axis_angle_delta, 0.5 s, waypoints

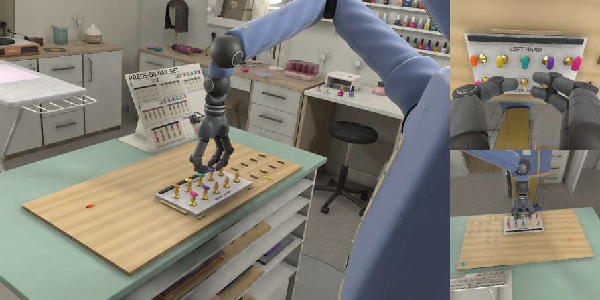R 650 -204 890, 0 1 -100, -17 -98 -1, 22, tips 0 -23 159, 15 22 160, -15 21 160. Base. Camera 88 861 1443, 41 -83 -37, -88 -47 9

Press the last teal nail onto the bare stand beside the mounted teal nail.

position: 2.3 -5.9 -1.6; rotation: -0.01 -0.09 -1.00 1.9; thumb: 0.0 0.0 0.0; index: 0.0 0.0 0.0; middle: 0.0 0.0 0.0
base: 0.0 0.0 0.0
